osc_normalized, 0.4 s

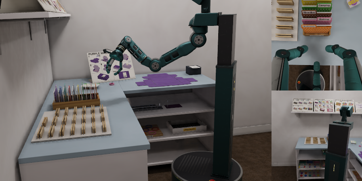R 619 292 218, 35 24 -91, 12 -97 -21, 53, tips 0 -35 153, 30 17 153, -30 17 152. Base. Camera -361 2022 603, 40 -88 -26, -91 -41 -4

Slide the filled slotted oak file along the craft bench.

done
